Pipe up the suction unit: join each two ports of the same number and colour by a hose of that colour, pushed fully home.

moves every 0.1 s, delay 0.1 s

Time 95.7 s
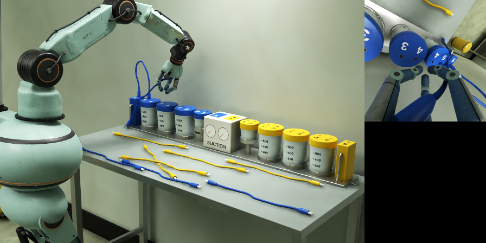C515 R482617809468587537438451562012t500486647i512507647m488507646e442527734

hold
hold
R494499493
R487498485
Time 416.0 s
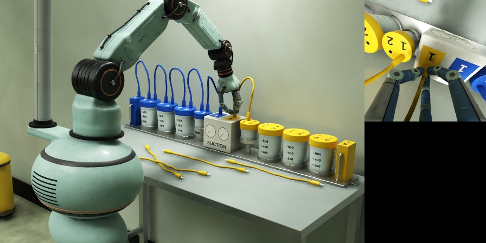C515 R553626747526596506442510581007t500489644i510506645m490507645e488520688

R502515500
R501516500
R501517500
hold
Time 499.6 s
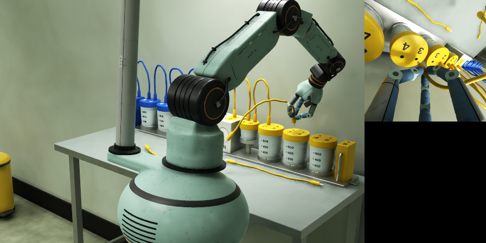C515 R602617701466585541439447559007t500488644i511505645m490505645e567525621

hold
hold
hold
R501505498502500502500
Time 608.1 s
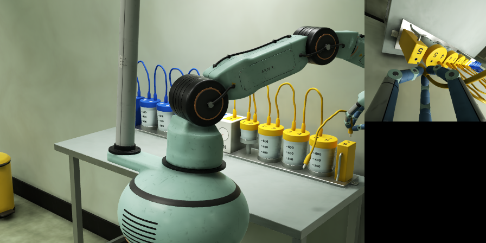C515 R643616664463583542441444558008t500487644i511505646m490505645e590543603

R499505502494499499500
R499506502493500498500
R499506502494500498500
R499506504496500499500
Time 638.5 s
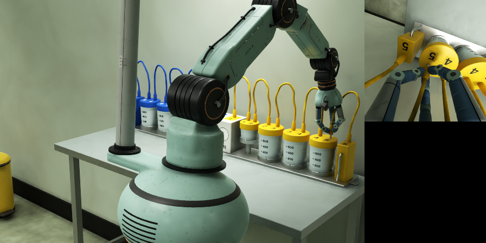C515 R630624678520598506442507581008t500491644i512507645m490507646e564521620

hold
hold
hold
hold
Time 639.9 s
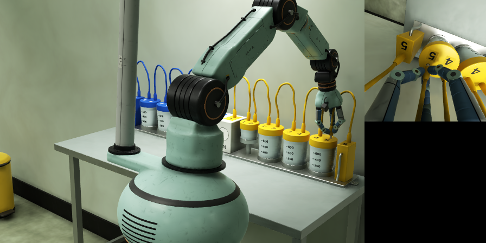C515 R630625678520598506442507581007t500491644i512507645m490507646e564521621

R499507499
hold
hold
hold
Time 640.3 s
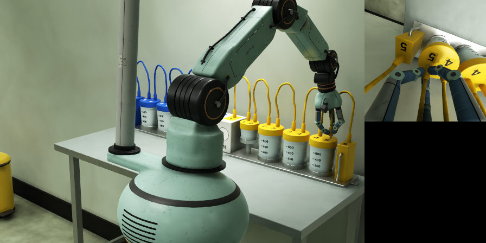C515 R630625678521598507442507581007t500491644i512508645m490507646e564521620

R500509499
R500512499
R500512500
R500513500
R501515500
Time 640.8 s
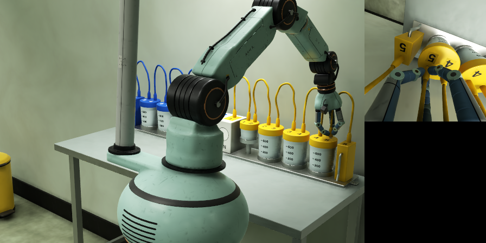C515 R630627678521598507442507581007t500491644i511508645m489506645e565522621

R501516500
R501516500
R501517500
hold
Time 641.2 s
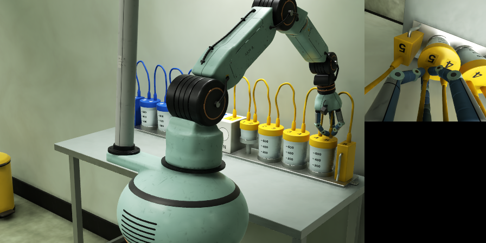C515 R630628678521598507442507581007t500492643i510509644m488505646e565523621

R501514502t500531476i462473459
R503512504t500527478i468472463m539491462
R503512504
R506509506500500499500t500520483i474473469m536498470
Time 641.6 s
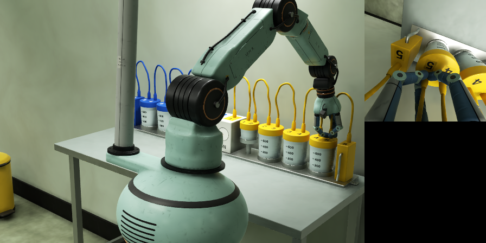C515 R628631675519598506441507581005t500502637i498511638m494483635e565523621

Rt500518486i475473470m533501475
hold
Ri476472471
Rt500515488i477474474m531500476
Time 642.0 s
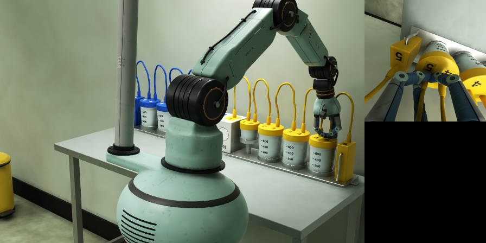C515 R628631675519598506441507580008t500504637i497513638m494483637e565523621

R507506508t500505495i484478484m524504485
R506503508t500485505i504489500m504514500
R506500508t500473508i522500507m485524507
R507497507t500470509i525502508m480529508
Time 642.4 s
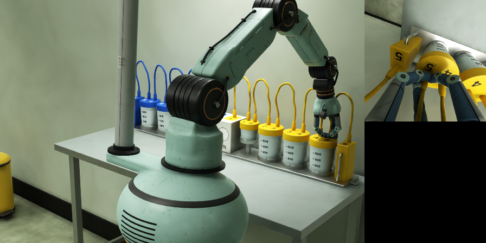C515 R628631676519598505441507581007t500502637i498513638m491483638e565523621

R507495506t500467509m481532508
R501497501t500487503i513504504m487523504
R499497499t500498501i512503504m498508501
R499497500t500503500i511502503m504500500
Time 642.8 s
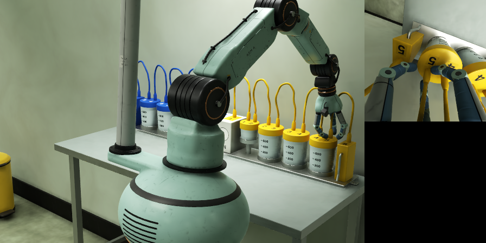C515 R630629677520598506441507581041t500471647i519513645m471517647e565522621

R501498501t500501500i510501502m505496499
R501499502
R501500502
R501500502i503501501m501499500
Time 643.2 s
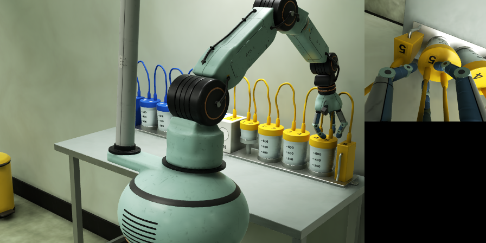C515 R630628678520598506441507581041t500473646i527513647m476514646e565522621

R501500503i501502501
R501500504
R501500503i498502500
R501500502
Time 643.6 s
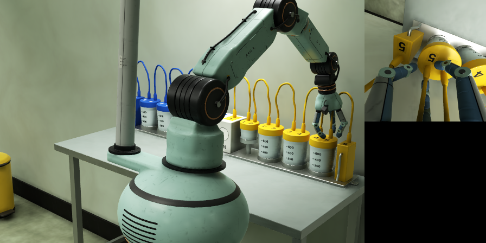C515 R631627679520598506441507581041t500472646i528514648m477514646e565523621

R501500502i497501500
Ri497500499
hold
R500499500i498499499
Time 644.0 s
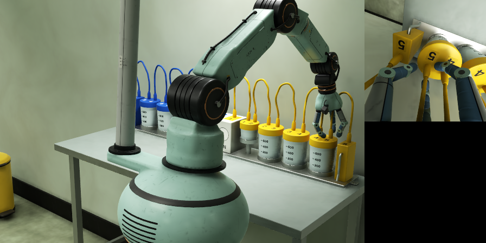C515 R631628680520598506441507581040t500472646i525515647m477514646e565524622

Ri499499500
hold
hold
R499495500500503500500t500488500i510505500m489506500
R498490500500506500500
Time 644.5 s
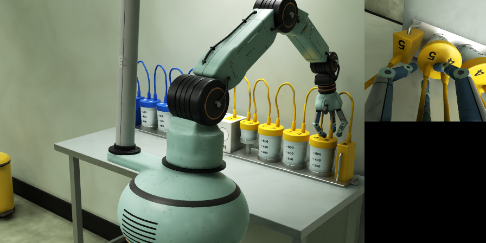C515 R631627679520598506443507582043t500470647i525515647m475515646e565523622

R497484499500509500500t500491500m491505500
R495478499500511500500
R494468499500514500500
R494460499499515501500
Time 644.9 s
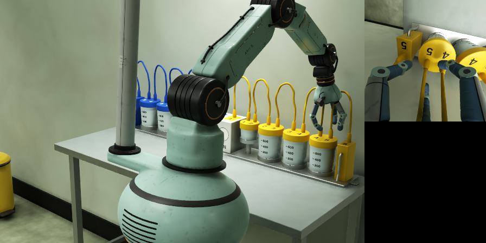C515 R629617679521598503457507590062t500461647i534519647m466520646e562518620

R496454499499511501500
R498452499500506500500
R499451499500502500500
R498452498
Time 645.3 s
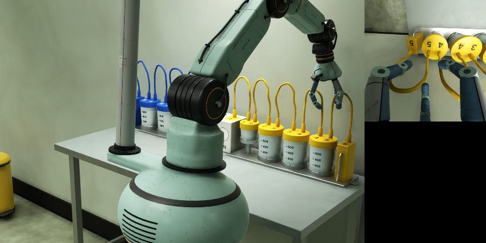C515 R628596679521598500467507594062t500461647i534519647m466520646e557511617

R492457491
R484466481
R475479471
R469490465
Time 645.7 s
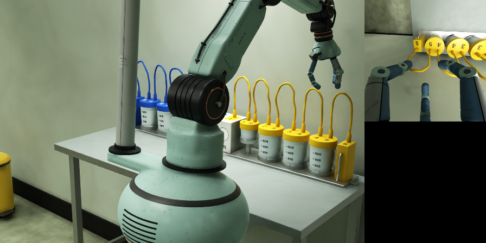C515 R621581671521598501467507594062t500461647i534519647m466520646e550500609

R468499463
R468503462
R468505463
R467506463
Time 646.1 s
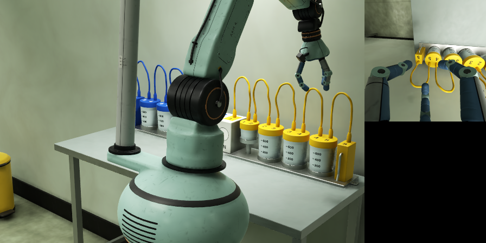C515 R607582655521598501467507594062t500461647i534519647m466520646e538489596

R467507463
R469506465
R475505471
R483504480
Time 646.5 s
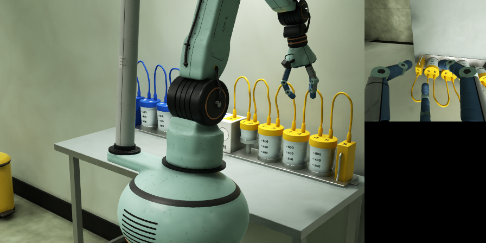C515 R593585640521598501467507594062t500461647i534519647m466520646e527483584

R491502490
R497501497
hold
R500500500
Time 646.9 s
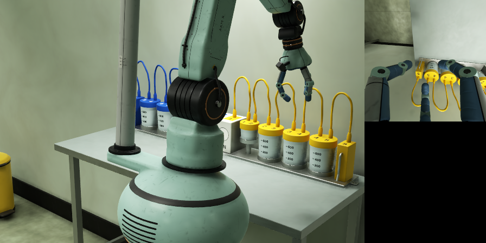C515 R591585638521598500467507594062t500461647i534519647m466520646e525482582

hold
hold
hold
hold
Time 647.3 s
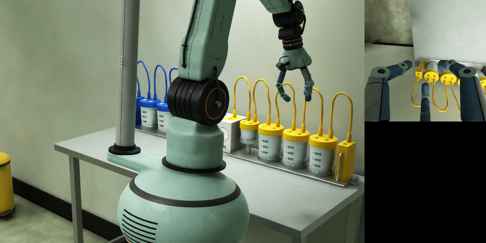C515 R591585638521598500467507594062t500461647i534519647m466520646e525482582

hold
hold
hold
hold
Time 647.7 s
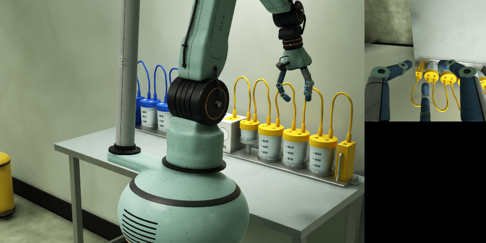C515 R591585638521598500467507594062t500461647i534519647m466520646e525482582

done
